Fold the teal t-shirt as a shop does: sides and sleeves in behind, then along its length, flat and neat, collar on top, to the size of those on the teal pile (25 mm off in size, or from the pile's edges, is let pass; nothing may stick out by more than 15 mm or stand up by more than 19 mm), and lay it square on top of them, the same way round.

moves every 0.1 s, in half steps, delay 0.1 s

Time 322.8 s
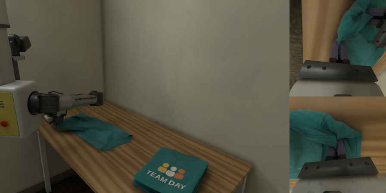C517 R336667609494599490423502564005e415610587 L341661581499594534559473576004e271601603

R483470523488500505500 L505486518506490498500
R483470523488500503500 L505484518506490498500
R485472525488500503500 L507484518508490498500
R489474525486500505500 L507486520508490498500
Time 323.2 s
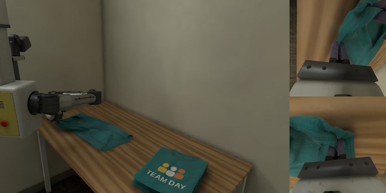C517 R332660614491598480423506563005e411608589 L342658585497592539552468579004e271599603

R491478524488500503500 L509488520506492498500
R495480524490502503500 L509488520506494496500
R497486522492502502500 L511490521
R499490522494502500500 L513494521504498496500
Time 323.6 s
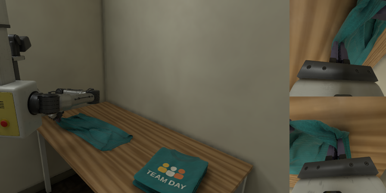C517 R332657618489596473423508563005e408607591 L343656590497590542549464580004e272597603

R503494522494502500500 L513496521504500496500
R505498522494502500500 L513498521504500496500
R507502522494502500500 L515500521504500496500
R507504520494500500500 L515502521504500496500
